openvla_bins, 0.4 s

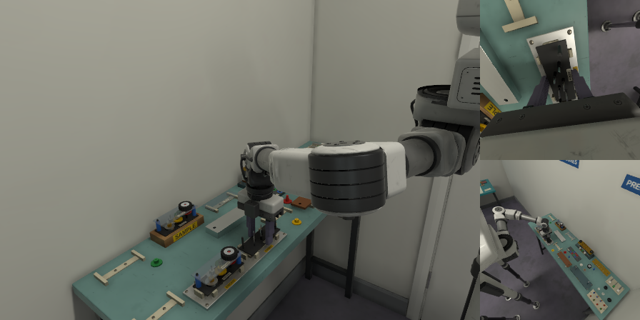R 53 197 860, 3 93 37, 78 21 -59, 45. Base. Camera 1347, -5 -92 -39

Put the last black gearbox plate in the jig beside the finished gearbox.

128 128 128 127 128 129 140 128 128 128
